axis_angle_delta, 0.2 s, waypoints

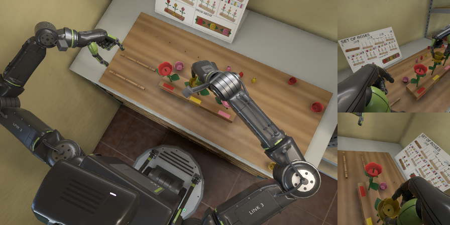R 479 10 217, -15 15 -98, 70 71 0, 23, tips 14 20 124, 15 72 125, 6 44 69, -10 41 62, -21 40 56. L 417 317 269, -10 -53 -84, -95 30 -7, 45, tips 15 -6 124, 15 -87 126, 7 -44 74, -10 -40 66, -21 -40 59. Base. Camera 231 -142 1017, 12 22 -97, 49 -86 -14

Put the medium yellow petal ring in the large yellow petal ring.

right position: 0.1 -0.1 -0.6; gripper: 0.9; thumb: 0.1 0.3 0.0; index: 0.0 -0.4 -0.1; middle: 0.0 0.0 0.1; ring: 0.0 0.0 0.0; little: 0.0 0.0 0.0
left position: 0.0 0.0 0.0; gripper: 4.5; thumb: 0.0 0.0 0.0; middle: 0.0 0.0 -0.1; ring: 0.0 0.0 0.0; little: 0.0 0.0 0.0
base: 0.0 0.0 0.0
